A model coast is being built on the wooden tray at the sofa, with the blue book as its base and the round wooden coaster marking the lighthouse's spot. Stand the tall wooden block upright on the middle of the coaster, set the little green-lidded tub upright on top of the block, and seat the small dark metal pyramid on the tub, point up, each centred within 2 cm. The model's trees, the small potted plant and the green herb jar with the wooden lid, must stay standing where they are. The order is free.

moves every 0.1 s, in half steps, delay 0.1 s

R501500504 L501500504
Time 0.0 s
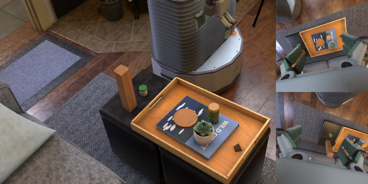C544 R453709623500600501577501436112e410666715 L546708537500600499577499437112e629670593

L491504501
R499500503 L477508506
R499500506 L454516515
L429530517
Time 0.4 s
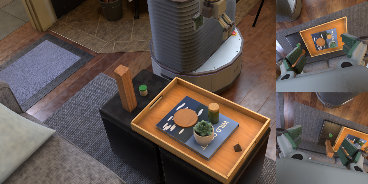C544 R453709622500600501577501436112e410666714 L543710537500600500577500437112e628670592

L412538517
R499500503 L403540518e421476474
L400542518e414478474
L399540516e410488475
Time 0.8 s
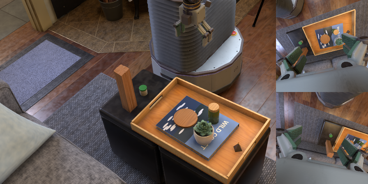C544 R453710623500600501577501436112e410666714 L523719541501600500577499437112e615665588

L399542516e405498476
L400542518e403502479
L400540518
L400540518499500503474
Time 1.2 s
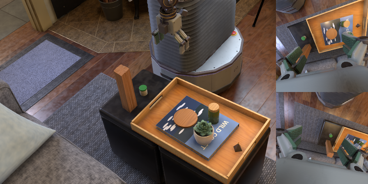C544 R453710623500600501577501436112e410666714 L501728544501600500577499437112e597662585

L400542518
L399542516e392526495
L399542516e389528501
L400540518498502501500
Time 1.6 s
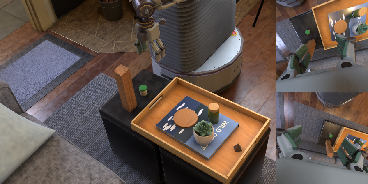C544 R453710623500600501577501436112e410666714 L479737547501600500577500437086e576664583

L400540518
L400542518
L407538516e392554526
L420534514
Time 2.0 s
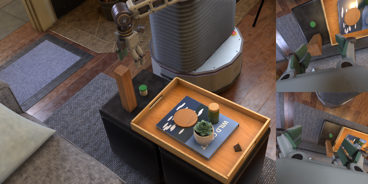C544 R453710623500600501577501436112e410666714 L457747551501600500577499436086e553671586

L440522512
L462516509
L482506505
L493500505
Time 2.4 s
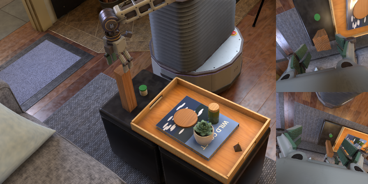C544 R453709623500600501577501436112e410666714 L446752553501600500577499436086e539677592

L499498503
hold
hold
L503508501
L502522499
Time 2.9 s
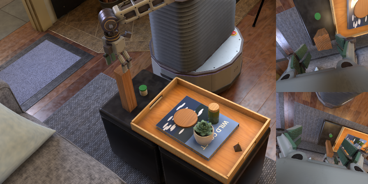C544 R453709623500600501577501436112e410666714 L445752553500600500577500436086e538678592

L502542499500498500500
L503560501
L504560502e479546505
L502540503
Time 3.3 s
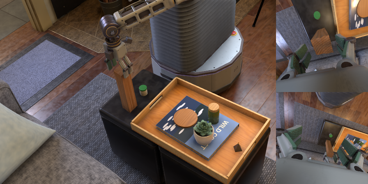C544 R453709623500600501577501436112e410666714 L445761552500600500577500437086e537683592

L501518504
hold
hold
L502498503500500500460
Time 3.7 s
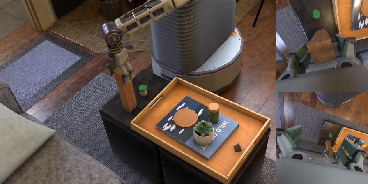C544 R453709623500600501577501436112e410666714 L445767552500600500577500437086e536685592

L502498503500500500460
L502498503500500500460
L502498503500500500466
hold
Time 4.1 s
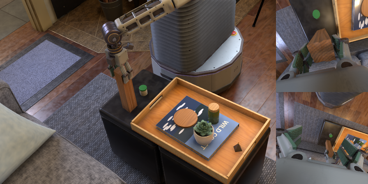C544 R453709623500600501577501436112e410666714 L445767552500600500577500437059e536685592

hold
hold
hold
L502486503
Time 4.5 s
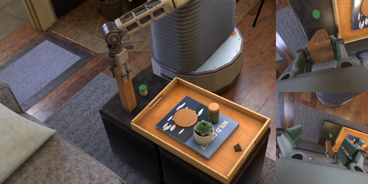C544 R453709623500600501577501436112e410666714 L445767551500600500577500437054e536685592

L504470502
L512442496
L526422492
L551424482e537474484
